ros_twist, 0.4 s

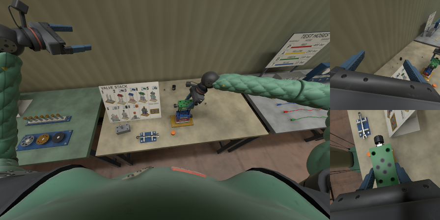R 584 -142 229, -6 41 -91, 99 13 0, 54. L 636 373 598, 80 -52 -30, -60 -72 -34, 110. Base. Head 1 55. Camera 134 3 807, 57 1 -82, 2 -100 0

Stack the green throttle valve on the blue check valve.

right_twist: {linear: {x: 0.000, y: 0.001, z: -0.038}, angular: {x: 0.00, y: 0.00, z: 0.00}}
right_gripper: {position: 0.044}
left_twist: {linear: {x: -0.001, y: 0.001, z: 0.000}, angular: {x: 0.00, y: 0.00, z: 0.00}}
left_gripper: {position: 0.110}
cmd_vel: {linear: {x: 0.000, y: 0.000}, angular: {z: 0.000}}
head: {pan: 0.00, tilt: 0.00}
